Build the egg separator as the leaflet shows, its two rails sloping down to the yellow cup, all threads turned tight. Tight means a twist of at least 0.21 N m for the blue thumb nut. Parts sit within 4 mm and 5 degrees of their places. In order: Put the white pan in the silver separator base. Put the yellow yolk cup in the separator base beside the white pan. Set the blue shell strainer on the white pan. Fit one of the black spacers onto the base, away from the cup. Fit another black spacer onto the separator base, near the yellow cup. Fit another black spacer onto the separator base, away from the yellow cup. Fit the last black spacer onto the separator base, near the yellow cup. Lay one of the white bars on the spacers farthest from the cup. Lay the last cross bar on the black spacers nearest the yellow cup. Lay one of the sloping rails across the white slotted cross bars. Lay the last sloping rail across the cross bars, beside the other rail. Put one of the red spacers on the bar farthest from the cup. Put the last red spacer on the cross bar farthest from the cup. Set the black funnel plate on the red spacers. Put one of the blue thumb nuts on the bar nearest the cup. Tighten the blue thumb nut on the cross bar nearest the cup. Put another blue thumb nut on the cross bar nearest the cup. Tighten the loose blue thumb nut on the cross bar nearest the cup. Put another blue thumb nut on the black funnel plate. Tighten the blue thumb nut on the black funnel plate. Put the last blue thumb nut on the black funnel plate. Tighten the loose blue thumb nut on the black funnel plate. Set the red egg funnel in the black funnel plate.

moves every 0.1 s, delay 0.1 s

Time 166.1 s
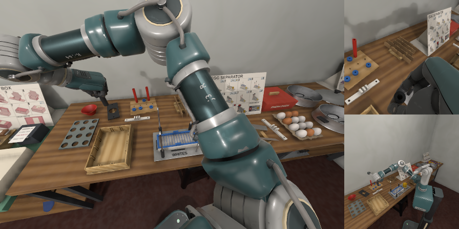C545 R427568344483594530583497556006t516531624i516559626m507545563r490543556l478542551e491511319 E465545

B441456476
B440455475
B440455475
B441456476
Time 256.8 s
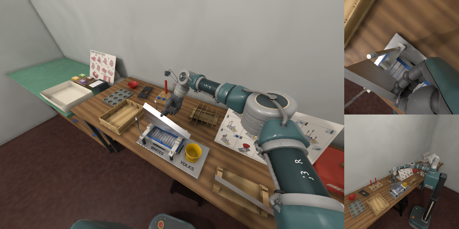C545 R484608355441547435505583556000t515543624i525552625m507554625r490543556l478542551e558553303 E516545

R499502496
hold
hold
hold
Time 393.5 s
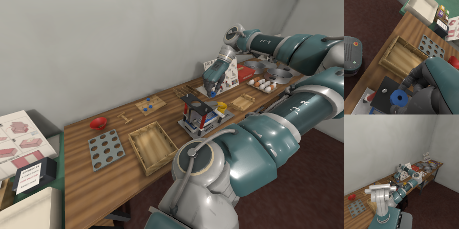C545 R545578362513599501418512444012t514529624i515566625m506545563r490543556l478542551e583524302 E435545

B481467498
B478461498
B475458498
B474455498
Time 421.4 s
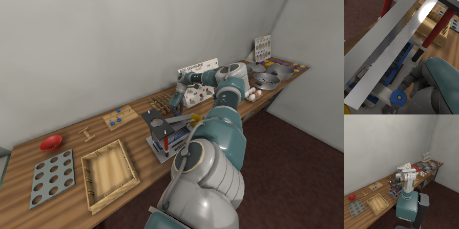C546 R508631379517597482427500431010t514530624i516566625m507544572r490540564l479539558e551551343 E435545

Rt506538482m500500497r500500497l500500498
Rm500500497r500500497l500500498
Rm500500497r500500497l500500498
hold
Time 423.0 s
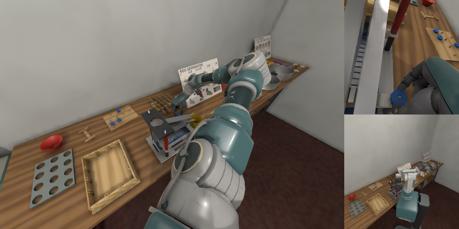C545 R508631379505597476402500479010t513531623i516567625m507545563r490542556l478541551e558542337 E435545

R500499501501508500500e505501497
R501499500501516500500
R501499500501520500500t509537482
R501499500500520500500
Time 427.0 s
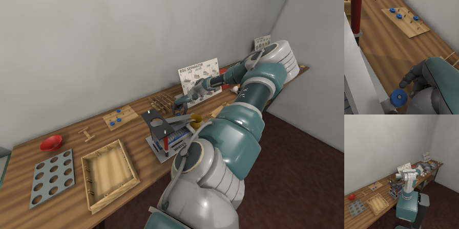C546 R508631379492596475405500533025t514519625i515575625m506543573r490541564l479538558e566533329 E435545

R502482504501502500500l500501501
R503468506
R503458505
R501458504
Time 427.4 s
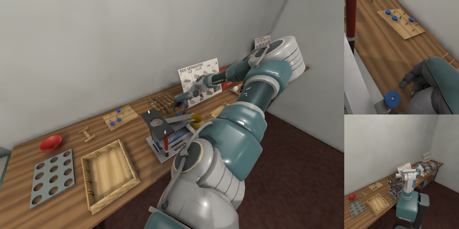C546 R509624381491597476406500535025t514519625i515575625m506543574r490540566l479539559e566530327 E435545

R500472501
R500488500
hold
hold
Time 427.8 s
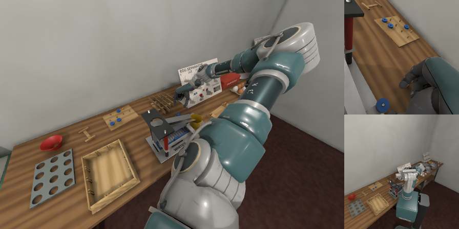C545 R509613382491597476406500535025t514519625i515575625m506543574r490540566l479539559e566524325 E435545

hold
R498493499505494500500t501498500i500502500
R497486500509487499500
R496482501512484499500
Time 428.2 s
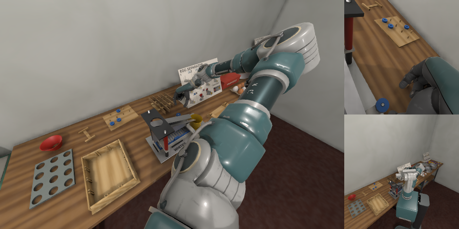C546 R509612382492597478405499532025t515519625i515575625m506543574r490540566l479539559e567524324 E435545

R496483501512483499500e504503498
R497483500512483499500
R497482501511484499500
R497483500511484499500
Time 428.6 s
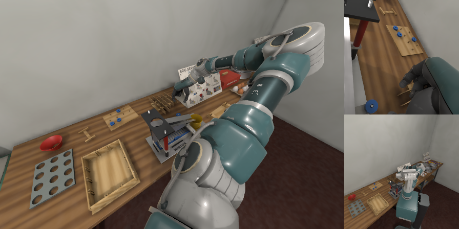C546 R508605384496600493400497509028t515517625i515577625m506543574r490540566l479539559e568523322 E435545

R497483500511484499500
R497483500512483499500
R497483501512483499500
R497483501512483499500
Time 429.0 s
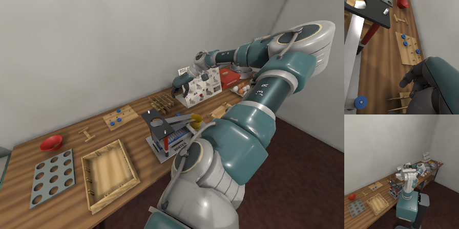C546 R507599385498600508401499485028t515517625i515577625m506543574r490540566l479539559e569522321 E435545

R498484501511484499500
R498483500511484499500
R497483501511484499500
R497483500512484499500
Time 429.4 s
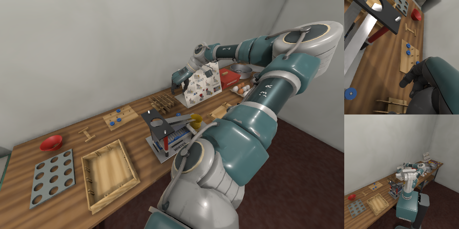C546 R506592386495597524407504463028t515517625i515577625m506543574r490540566l479539559e570522319 E435545

R497484501512484499500e503506500
R498484501512483499500e503507501
R498484501511483499500e502507502
R498484501511484499500
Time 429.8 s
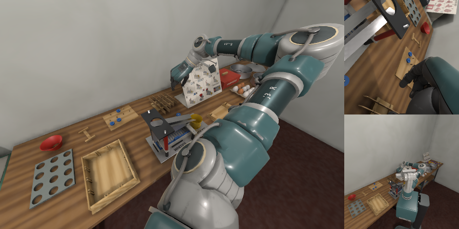C546 R505585388489592538418513444028t515517625i515577625m506543574r490540566l479539559e572523319 E435545

R498484501511484499500
R498484501512484499500
R498484501512483499500
R498484501512483499500
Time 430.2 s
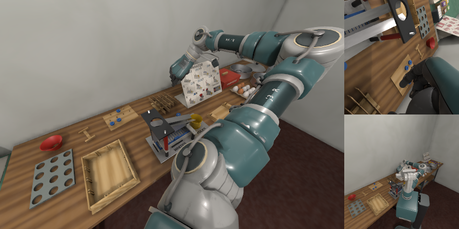C546 R504578389480585548433524430028t515517625i515577625m506543574r490540566l479539559e573524318 E435545

R498484501511484499500
R498484502511484499500
R498484502512484499500
R498487502512484499500
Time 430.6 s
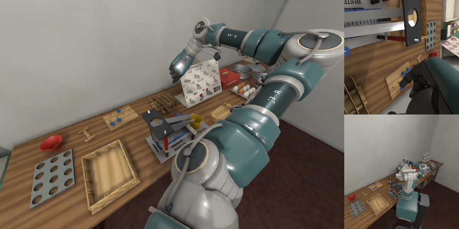C546 R503572390469577555451537421028t515517625i515577625m506543574r490540566l479539559e573525318 E435545

R497490501512484498500
R496493501512483498500
R495496501511483498500
R495499501511484498500
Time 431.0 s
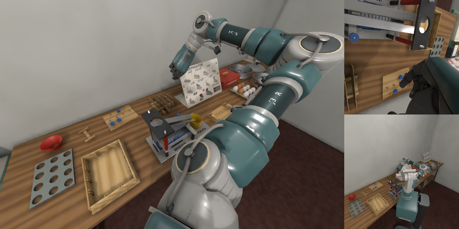C546 R502567392457568559471551419028t515517625i515577625m506543574r490540566l479539559e574527318 E435545

R495500501511484498500
R495501501512483498500
R495501501512483498500
R495501501512484498500
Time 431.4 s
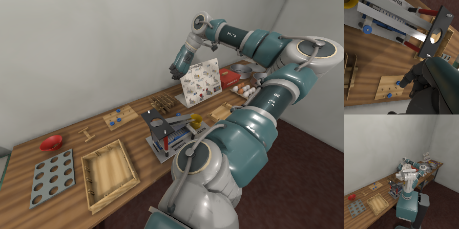C546 R499567393444560557491564424028t515517625i515577625m506543574r490540566l479539559e574529319 E435545

R495500501511484498500
R495500500511484498500
R495500500511484498500
R495501500511484498500e500510504
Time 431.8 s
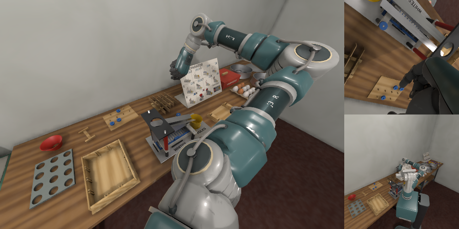C546 R497567393433553552509576435028t515517625i515577625m506543574r490540566l479539559e574531320 E435545

R495500500512483497500
R495500500512483497500
R495499499512484497500
R495500499511484497500
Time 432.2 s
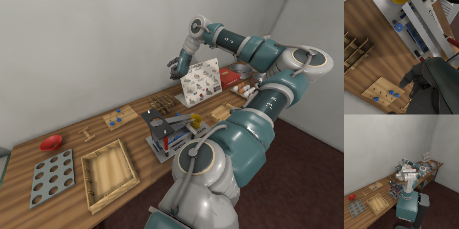C546 R495567393423548543526584452028t515517625i515577625m506543574r490540566l479539559e574534321 E435545

R495500499511484497500
R496500499511484497500
R496500499512484496500
R496500499512484496500
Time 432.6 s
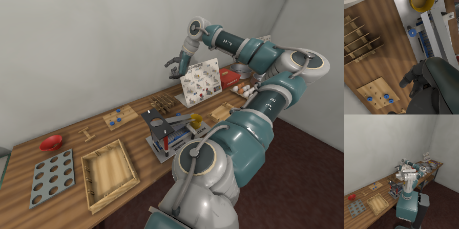C546 R493567393417545532537589473028t515517625i515577625m506543574r490540566l479539559e575535321 E435545

R496500499511484496500
R497500499511484496500
R497500499511484495500
R498500499511484495500
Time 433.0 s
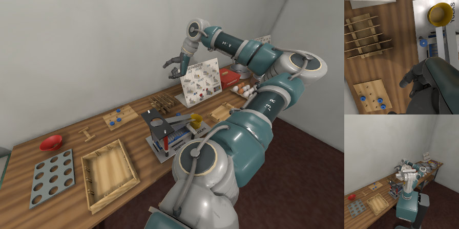C546 R492567393413546520546589497028t515517625i515577625m506543574r490540566l479539559e575536321 E435545

R498501499511484494500
R500502500511484493500
R501502501511484493500
R501503501511485493500
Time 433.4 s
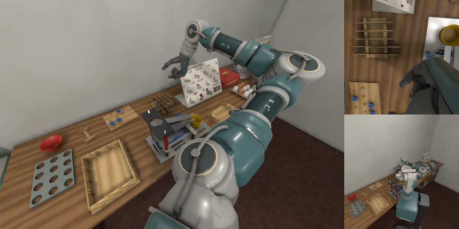C546 R491568392414551507551583522028t515517625i515577625m506543574r490540566l479539559e574537322 E435545

R501503501510485492500
R502503500510485492500e499504503
R502503500510485492500
R501504500511485492500
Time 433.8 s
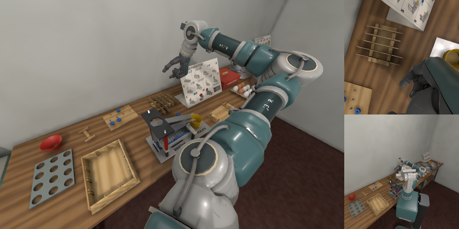C546 R492569393420559496552573544028t515517625i515577625m506543574r490540566l479539559e574538323 E435545

R501504500511485492500
R501503500511485492500
R501503500510485492500
R501504500510485492500
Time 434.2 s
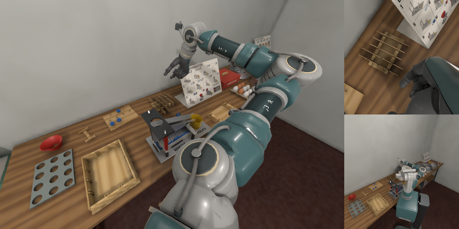C546 R493572393428569490547559565028t515517625i515577625m506543574r490540566l479539559e574538322 E435545

R501504500511485492500
R501503500511485492500
R501503500511485492500
R501503500510485492500
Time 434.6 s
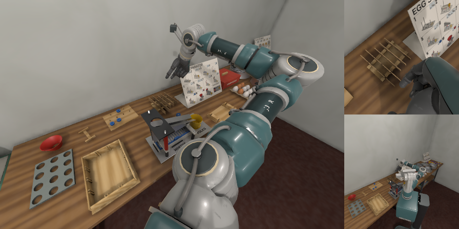C546 R494574393439578486537544582028t515517625i515577625m506543574r490540566l479539559e575538322 E435545

R501504499510484492500
R501504499510484492500
R501503499511485492500
R501503499511485492500e503505498
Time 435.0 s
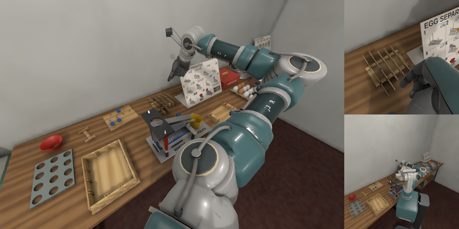C546 R495576394452586485521528594028t515517625i515577625m506543574r490540566l479539559e576538321 E435545

R500504499511485492500
R500504500510485492500
R501503499510485492500
R501504499511485492500
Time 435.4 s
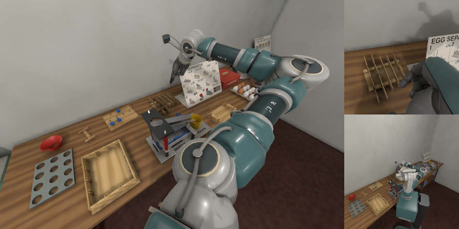C546 R496577394464593490503512599028t515517625i515577625m506543574r490540566l479539559e577538320 E435545

R501504499510486493500
R500502499506490495500
hold
hold
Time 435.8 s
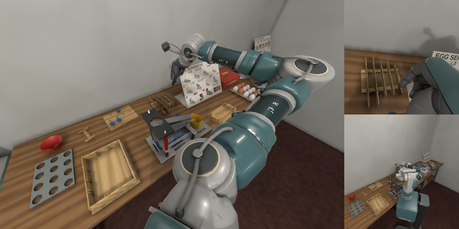C545 R497579394475597496485500599028t515517625i515577625m506543574r490540566l479539559e578538318 E435545

hold
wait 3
R499499498
hold
hold
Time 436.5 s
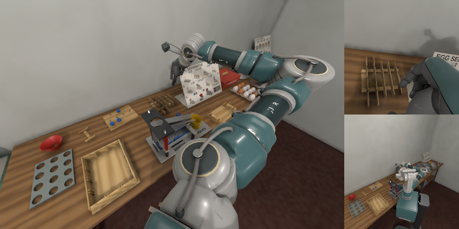C546 R497579394475597496484500599028t515517625i515577625m506543574r490540566l479539559e578538318 E435545

hold
B502503503
B508512514
B517526529
R494499497501500500500 B525539544
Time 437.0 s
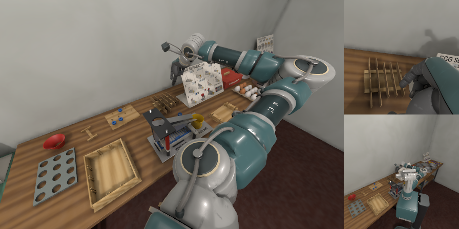C546 R497579394475597496484500599028t515517625i515577625m506543574r490540566l479539559e578538318 E435545

B531548553
B533552558
B532551556
B527544549
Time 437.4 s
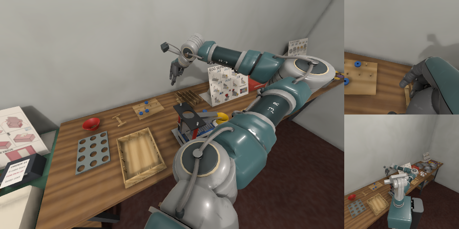C546 R497579393475597496484500599028t515517625i515577625m506543574r490540566l479539559e583538318 E435545

B521534538
B513520523
hold
hold
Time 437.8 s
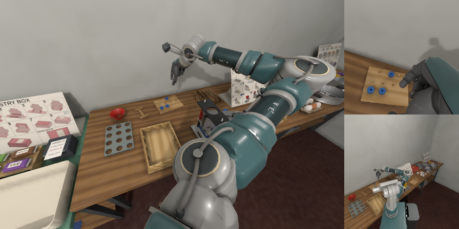C545 R498579395475597497484499599028t515517625i515577625m506543574r490540566l479539559e581538319 E435545

R503500500
hold
hold
hold
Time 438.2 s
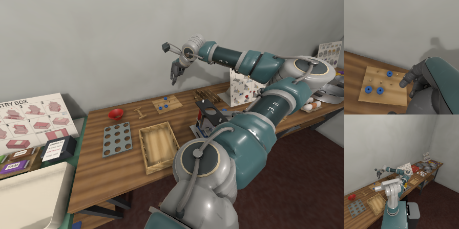C546 R497579394474597496484500599028t515517625i515577625m506543574r490540566l479539559e577538318 E435545

hold
hold
hold
hold
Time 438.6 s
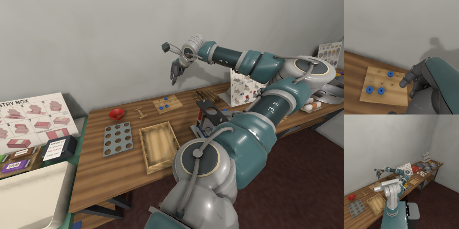C546 R497579394475597496484500599028t515517625i515577625m506543574r490540566l479539559e578538318 E435545

R488513512495505497500
R477525526491510494500
R472530531489514493500
R475523526491517495500
